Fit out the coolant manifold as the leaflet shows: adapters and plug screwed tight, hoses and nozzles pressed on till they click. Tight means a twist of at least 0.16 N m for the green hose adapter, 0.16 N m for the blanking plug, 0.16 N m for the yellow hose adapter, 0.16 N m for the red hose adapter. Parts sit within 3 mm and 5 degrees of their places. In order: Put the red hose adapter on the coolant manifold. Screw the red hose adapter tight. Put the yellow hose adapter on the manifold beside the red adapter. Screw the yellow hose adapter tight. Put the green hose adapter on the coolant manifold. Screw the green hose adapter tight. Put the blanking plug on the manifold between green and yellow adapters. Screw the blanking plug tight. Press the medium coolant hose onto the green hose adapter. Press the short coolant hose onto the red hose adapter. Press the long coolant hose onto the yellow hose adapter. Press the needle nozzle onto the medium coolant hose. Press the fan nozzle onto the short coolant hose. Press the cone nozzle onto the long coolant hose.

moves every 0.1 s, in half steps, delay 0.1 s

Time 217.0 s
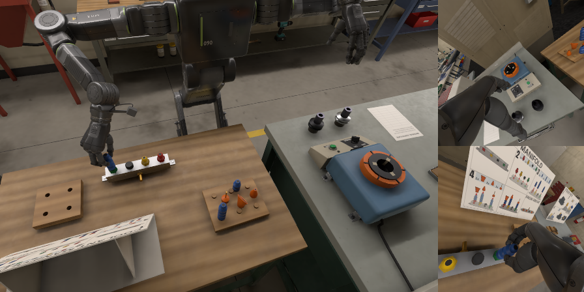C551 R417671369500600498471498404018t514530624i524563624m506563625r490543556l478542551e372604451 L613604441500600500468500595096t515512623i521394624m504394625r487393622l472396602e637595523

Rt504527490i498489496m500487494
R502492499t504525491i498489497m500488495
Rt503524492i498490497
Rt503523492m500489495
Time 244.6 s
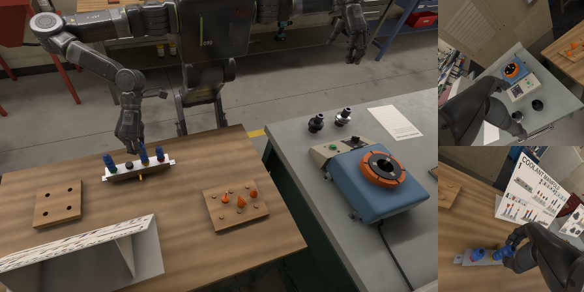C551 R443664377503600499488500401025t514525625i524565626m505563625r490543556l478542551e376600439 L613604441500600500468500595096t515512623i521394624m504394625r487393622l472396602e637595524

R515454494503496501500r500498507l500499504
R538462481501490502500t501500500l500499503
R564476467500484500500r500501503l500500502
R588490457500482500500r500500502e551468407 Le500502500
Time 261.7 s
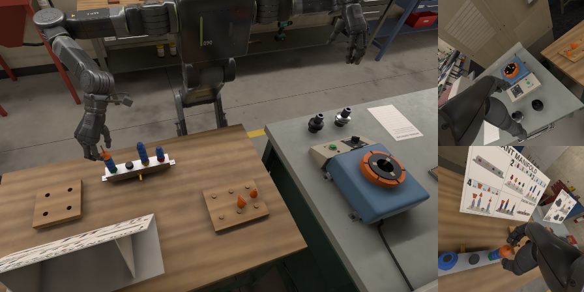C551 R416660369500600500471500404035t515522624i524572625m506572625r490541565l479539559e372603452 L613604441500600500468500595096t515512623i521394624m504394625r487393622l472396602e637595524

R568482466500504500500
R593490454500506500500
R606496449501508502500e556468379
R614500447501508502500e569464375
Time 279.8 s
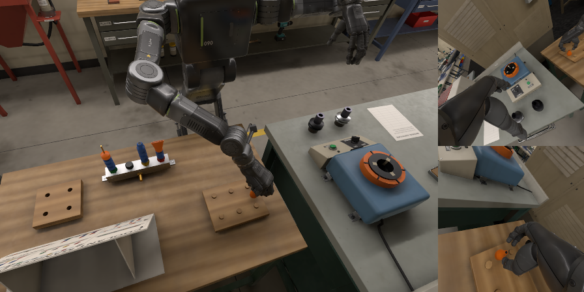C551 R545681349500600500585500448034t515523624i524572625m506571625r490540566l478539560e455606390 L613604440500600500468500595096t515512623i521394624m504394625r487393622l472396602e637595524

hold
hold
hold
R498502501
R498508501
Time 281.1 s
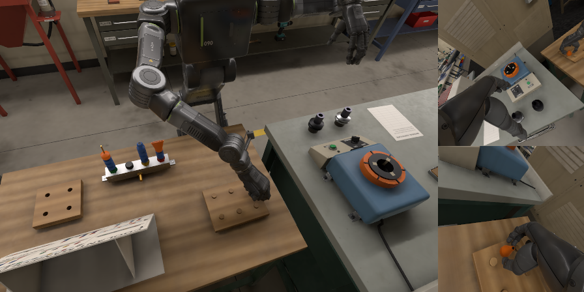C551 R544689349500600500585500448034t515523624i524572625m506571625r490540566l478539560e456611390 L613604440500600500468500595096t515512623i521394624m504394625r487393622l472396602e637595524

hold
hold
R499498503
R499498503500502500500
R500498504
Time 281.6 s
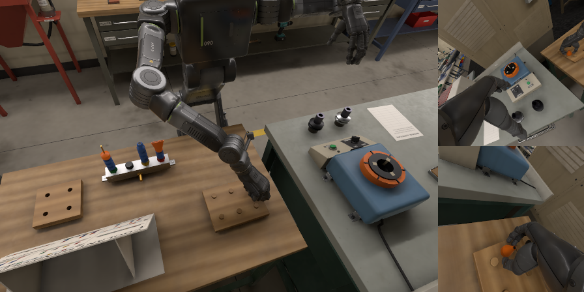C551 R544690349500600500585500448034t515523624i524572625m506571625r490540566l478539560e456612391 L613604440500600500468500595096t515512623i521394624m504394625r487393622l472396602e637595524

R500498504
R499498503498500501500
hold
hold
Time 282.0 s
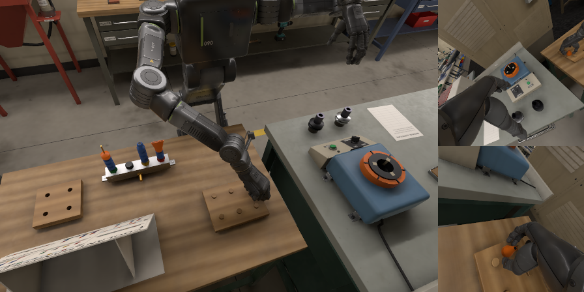C551 R544690350500600500585500447034t515523624i524572625m506571625r490540566l478539560e457612391 L613604440500600500468500595096t515512623i521394624m504394625r487393622l472396602e637595524

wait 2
R497498499502498499500
hold
R497498499
hold
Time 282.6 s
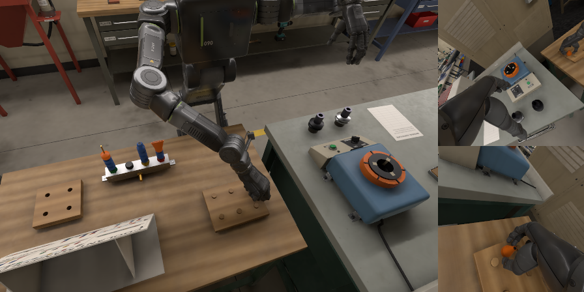C551 R544690349500600500585500448034t515523624i524572625m506571625r490540566l478539560e457612391 L613604440500600500468500595096t515512623i521394624m504394625r487393622l472396602e637595524

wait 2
Rt500504500i500496500m500495500
hold
Ri500496500
Rt500503500i500496500m500495500
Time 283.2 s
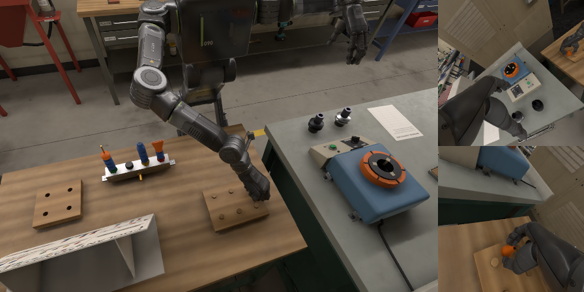C551 R544690349500600500585500448028t515525624i524569625m506568625r490540566l478539560e457612391 L613604440500600500468500595096t515512623i521394624m504394625r487393622l472396602e637595524

Ri500496500
Rt500503500i500496500
Rt500504499m500498499
R498498501t501515496i499494498m500493497r500500497l501501498
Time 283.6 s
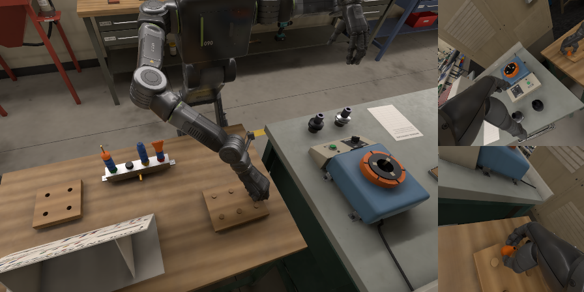C551 R544690349500600500585500448022t515527624i524564625m506564625r490540566l478539560e457612391 L613604440500600500468500595096t515512623i521394624m504394625r487393622l472396602e637595524

Rt502523492i498490496m499489495
Ri498490496m499489495r500500497l501500497
R498488501500502500500i499489497m499488496r500500497l501500497
R496472502500506500500t501519494i499490497m500489496
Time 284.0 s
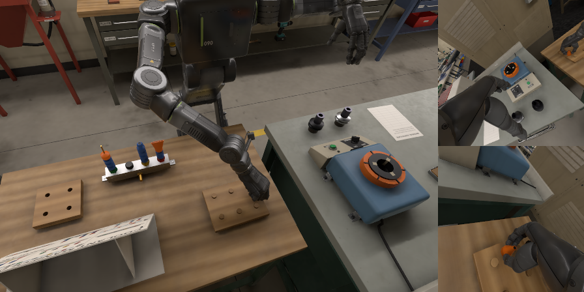C551 R544690349500600500585500448018t516530623i523563625m506563625r490540563l479540558e457612391 L613604440500600500468500595096t515512623i521394624m504394625r487393622l472396602e637595524

R494448501500512500500r500500497l500500498
R491430504500518500500t501517495i498491497m500490496r500500497l500500498
R485410505500522500500t500515496i499493498m500491497l500500498
R474398510500526500500t500514496m500492497r500501497l500501498
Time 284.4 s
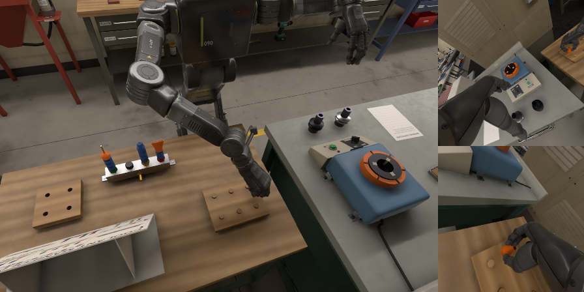C551 R544682349500600500581500442018t516530624i524563625m506563625r490540560l479540555e455606390 L613604440500600500468500595096t515512623i521394624m504394625r487393622l472396602e637595524

R459392512500528500500t500515496l500501498e456424500
R444396516500530500500t501516495m500491496r500501498e444426507
R426410522500530500500e433436512
R412426528500528500500t501514495m499492496r500501499l500501499
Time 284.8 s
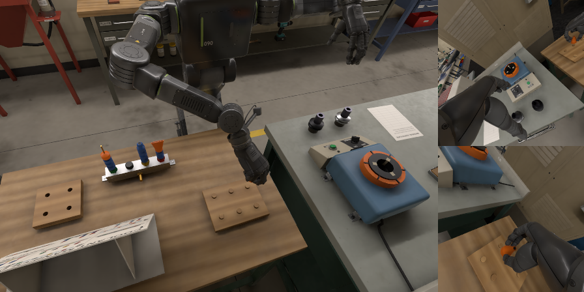C551 R537662351500600500569500428018t515530624i524563625m506563625r490541557l478541552e446592390 L613604440500600500468500595096t515512623i521394624m504394625r487393622l472396602e637595524

R398446532501528502500t501514496i499494498m499492497
R390466533503530501500t501513496r500501499
R386482535503530501500t501515496i498493498m500492497r499501499
R384492534501530502500t501516495m500491496
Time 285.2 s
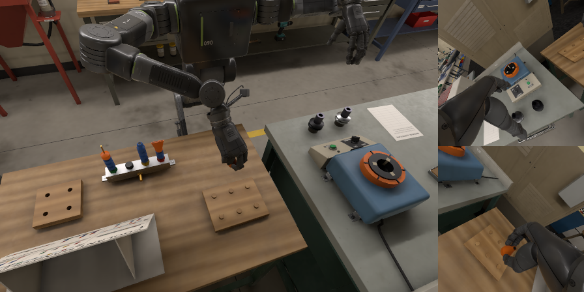C551 R519650357501600499553499416018t515530624i524563625m506563625r490542556l478542551e429584394 L613604441500600500468500595096t515512623i521394624m504394625r487393622l472396602e637595524

R384498534501528502500t501517495i499492498m500490496
R384500534501528502500r500501500
R385502536503528501500e414504553
R385502536503530501500
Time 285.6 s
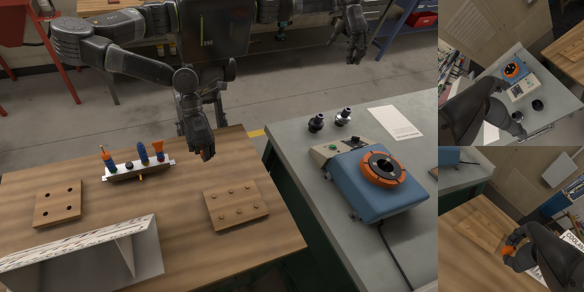C551 R496649363501600499536499407018t515530624i524563625m506563625r490543556l478542551e411585402 L613604441500600500468500595096t515512623i521394624m504394625r487393622l472396602e637595524

R385502536503530501500t501516496i498493498m499491497
R384502534501530502500
R386502533501528502500t501514496m500492497
R386502533501528502500t500513496i499494498
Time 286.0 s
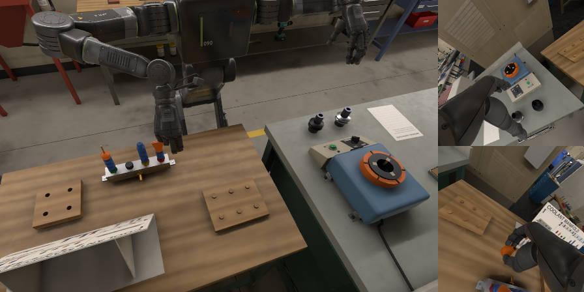C551 R474649369501600499516499401018t515530624i524563625m506562626r490543556l478542551e394588414 L613604441500600500468500595096t515512623i521394624m504394625r487393622l472396602e637595524

R390502533503528501500t500512497m500493497
R400502531503526501500t500511497i500495499
R419504525500522500500m499494497
R437510517500516500500t500511497i499496499
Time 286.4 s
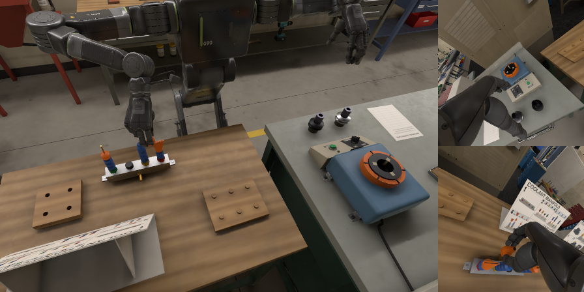C551 R453650376501600500497500400019t515529624i524563625m506562625r490543556l478542551e380595431 L613604441500600500468500595096t515512623i521394624m504394625r487393622l472396602e637595524

R463512510501510502500t500510498
R484510503501506502500m500495498
R497506499
Rt500510497
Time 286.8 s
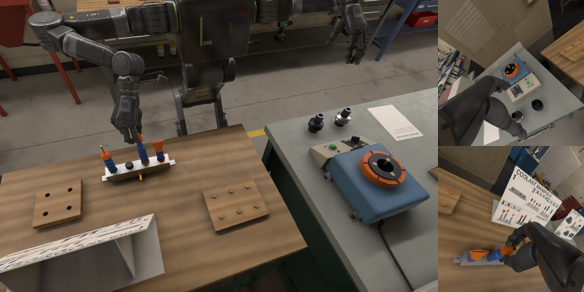C551 R444652378501600500489500401019t515529625i523563625m506562625r490543556l478542551e376599440 L613604441500600500468500595096t515512623i521394624m504394625r487393622l472396602e637595524

Rt500509497i500497499
hold
hold
Rt500512497i499495499m500494498
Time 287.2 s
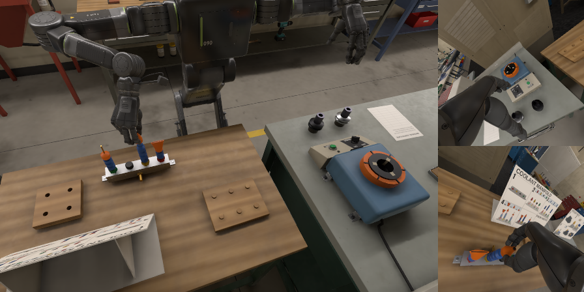C551 R444652378500600500488500401019t515529624i524563625m506562625r490543556l478542551e376599439 L613604441500600500468500595096t515512623i521394624m504394625r487393622l472396602e637595524

Rt500514496i499494498m500493497
R501500497t500515496
R503502497t501514496
hold
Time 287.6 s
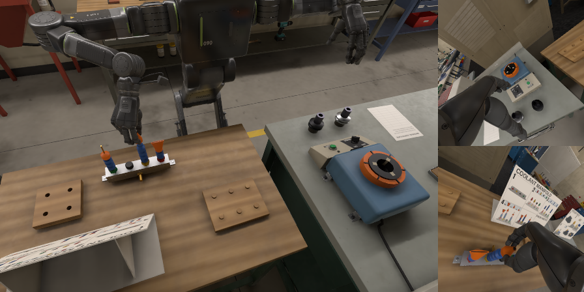C551 R444652378500600500488500401018t515529624i524562625m506562625r490543556l478542551e376599439 L613604441500600500468500595096t515512623i521394624m504394625r487393622l472396602e637595524

R504500498
R502498499
hold
hold
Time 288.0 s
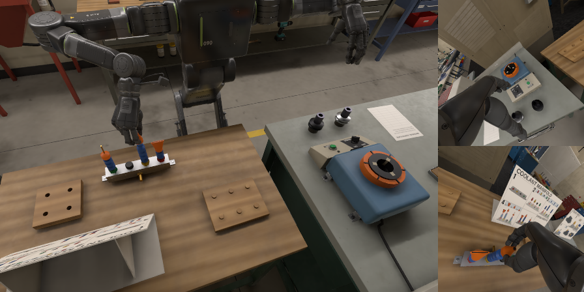C551 R444652378500600500488500401018t515529624i524562625m506562625r490543556l478542551e376599439 L613604441500600500468500595096t515512623i521394624m504394625r487393622l472396602e637595524

R499502498
R499504498501500502500
R499510498
R501512497
R501516497
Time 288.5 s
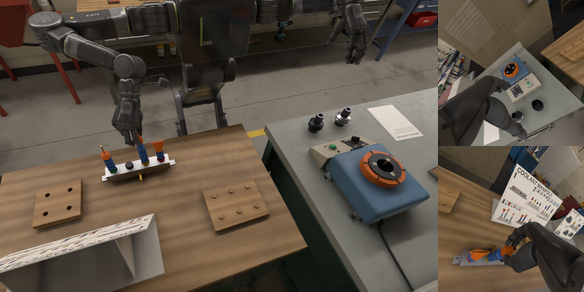C551 R444654378500600500488500401018t515529624i524562625m506562625r490543556l478542551e376599438 L613604441500600500468500595096t515512623i521394624m504394625r487393622l472396602e637595524

R501516497
R500516500
R500514500
R500516500
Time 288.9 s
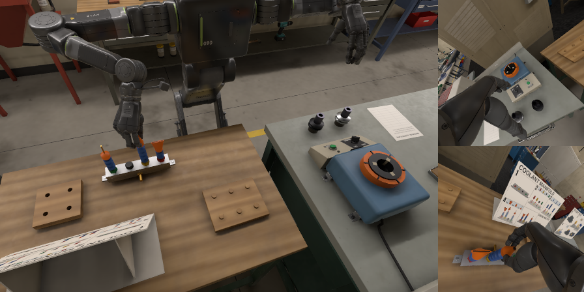C551 R444656378500600500489500401018t515529624i524562625m506562625r490543556l478542551e376599438 L613604441500600500468500595096t515512623i521394624m504394625r487393622l472396602e637595524

R499520498t501515495m500492497
R499526498t501516495i499494498
R497530499t502518495i499493498m500491497
R497532499t502522493i499492497m500490496
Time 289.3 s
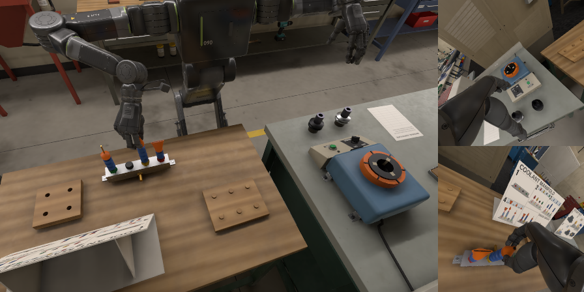C551 R444658378500600499488499401018t515529624i524562625m506562625r490543556l478542551e377599438 L613604441500600500468500595096t515512623i521394624m504394625r487393622l472396602e637595524

R498532501t503524492i498490497m500489496
R498532501
Rt503526492i498490497m499488496
R497532499i499489497
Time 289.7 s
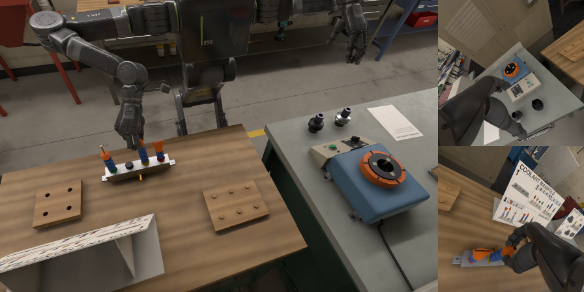C551 R444659377500600498489498401018t514529624i523561624m506562624r490543556l478542551e377599437 L613604442500600500468500595096t515512623i521394624m504394625r487393622l472396602e637595524

hold
hold
R496524502t503521494i499492498m500490497
R496514502t501509498i499497499m500496499
R496508500t500499500i499500500m500500499
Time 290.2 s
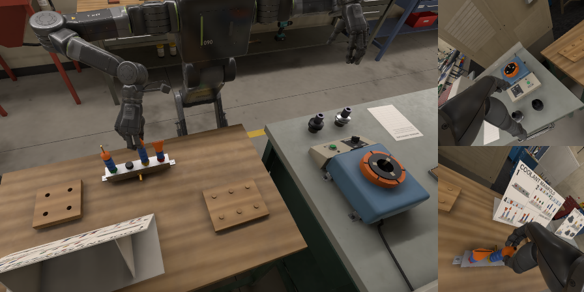C551 R444659377500600498489498401018t514528624i524561625m505562624r490543556l478542551e377599437 L613604441500600500468500595096t515512623i521394624m504394625r487393622l472396602e637595523

R496504502t500499500i500501500m500501500
R498502501t500499500i500502500m500502500
Rt500498500i500503500m500503501
R498500501t500496500i500505500m500506501
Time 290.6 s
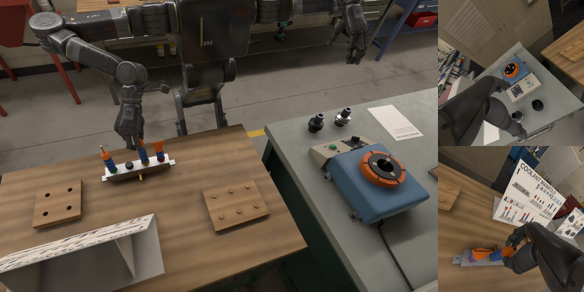C551 R444658377500600500488500401022t514526624i524562625m505563624r490543556l478542551e377599437 L613604441500600500468500595096t515512623i521394624m504394625r487393622l472396602e637595524

R500494500t501492500i500511500m501510501r500500503l500500503
R500472500t501495500r500498506l500499503
R499446498t501498500i500506500m501504500r500499504l501498506
R497418497r500498506l501499503
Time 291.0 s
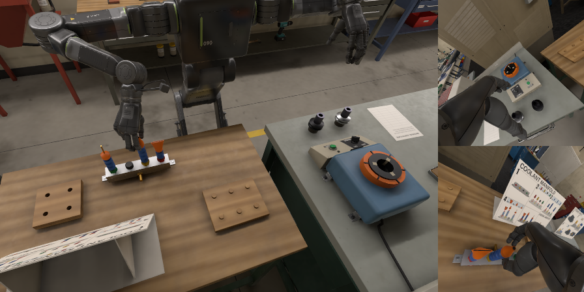C551 R444657378500600500489500401037t514520624i524572625m506572625r490542559l478541553e376599438 L613604441500600500468500595096t515512623i521394624m504394625r487393622l472396602e637595524

R492402497l500500503
R486398498r500498503l500500502
R479404496r500500502
R470422496502500499500
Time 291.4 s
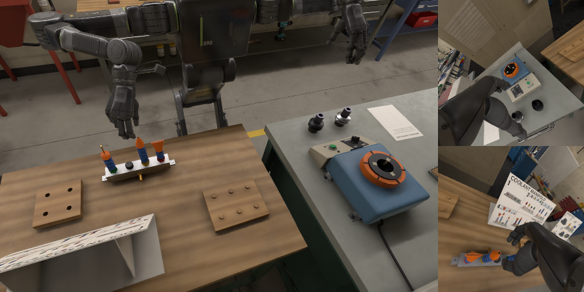C551 R442639377500600500488500401038t515520624i524574625m506573625r490540565l478540557e376598440 L613604441500600500468500595096t515512623i521394624m504394625r487393622l472396602e637595524

R463442495m500501500l501500501
R451468493
R444486492l500499501
R447498493l500499501e490530533 Le500498500
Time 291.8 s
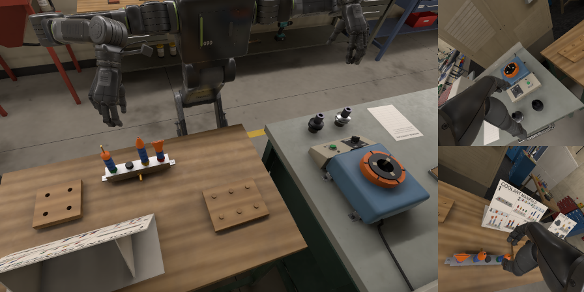C551 R435627377500600500488500401038t515520624i524574625m506573625r490541566l479540559e374599443 L613604441500600500468500595096t515512623i521394624m504394625r487393622l472396602e637595524

R458500494
R476500495
R488500497
hold
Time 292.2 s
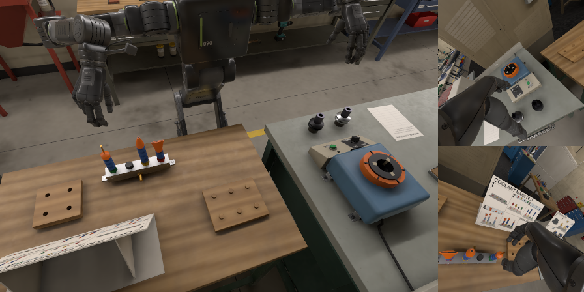C551 R426627376500600500488500401039t515520624i524574625m506574625r490541566l478539560e373604449 L613604441500600500468500595096t515512623i521394624m504394625r487393622l472396602e637595524

hold
hold
hold
hold
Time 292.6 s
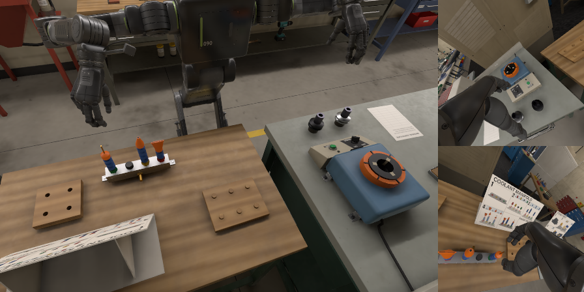C551 R426627376500600500488500401039t515520624i524574625m506574625r490541566l478539560e372604449 L613604441500600500468500595096t515512623i521394624m504394625r487393622l472396602e637595524

hold
hold
hold
hold
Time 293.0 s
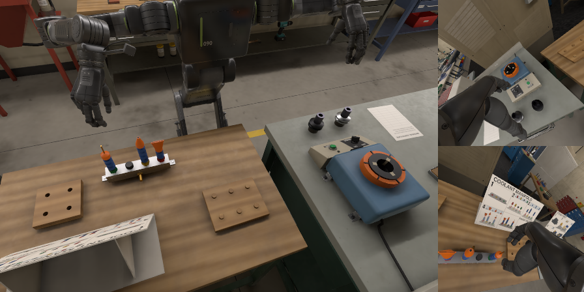C551 R426627376500600500488500401039t515520624i524574625m506574625r490541566l478539560e372604449 L613604441500600500468500595096t515512623i521394624m504394625r487393622l472396602e637595524

done
